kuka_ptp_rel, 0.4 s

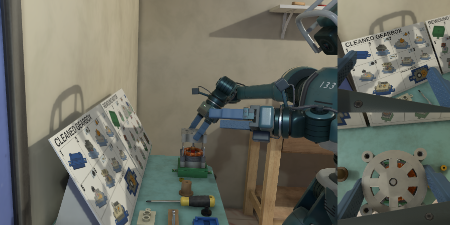R joints 72 53 -68 128 -124 90 66, 461 -186 153, 53 3 -85, 6 -100 1, 88. L joints 35 84 -35 138 14 -26 -130, 476 220 297, 89 -45 -7, -44 -81 -38, 110. Torso joints 397. Base. Camera 670 921 453, -10 -98 -20, -99 9 4

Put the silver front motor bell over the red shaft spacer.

R: PTP_REL {A1 -1.38, A2 0.21, A3 -0.81, A4 -0.10, A5 -1.73, A6 -1.22, A7 0.14}
R: GRIP(79.6)
